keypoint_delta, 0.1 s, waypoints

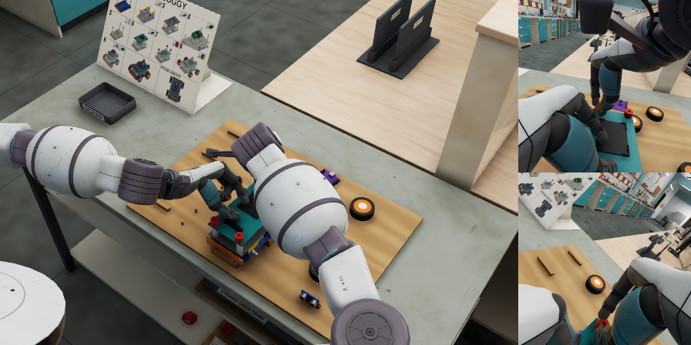R 4 1013 961, 2 100 7, 24 -7 97, 3, tips 21 41 153, 26 73 155, 9 56 78. L -52 1018 864, 63 75 -20, -32 2 -95, 15, tips 22 -33 153, 23 -83 155, 9 -54 93. Base. Camera 1905, 0 72 69, 100 0 0

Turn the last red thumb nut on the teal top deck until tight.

R504502502496501493500501502t499499500i499500500m500499501 L504511504493502491497503501t500500500i496488501m500500500 B500500500
